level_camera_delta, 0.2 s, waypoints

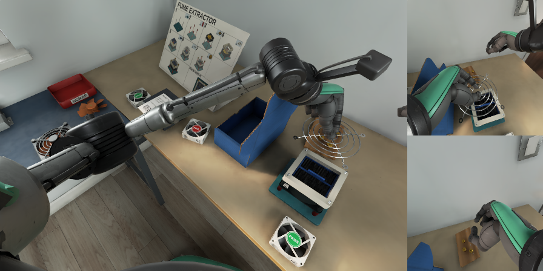R 454 320 330, -23 64 73, 95 -1 31, 4, tips 18 33 106, 18 60 108, 7 44 74, -10 40 66, -21 39 60. L 267 324 269, 40 85 -34, -64 0 -77, 1, tips 15 -37 124, 16 -60 125, 7 -45 62, -10 -43 56, -22 -42 51. Base. Head 15 48. Camera 563, -1 78 63, 100 2 0

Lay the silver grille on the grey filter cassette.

R501500500500499500501t500499500i500500500m500500500r500501500l499500499 L519588481500499500499t502491497i502509497m500500502r500501502l501501501 B500500500 E499500
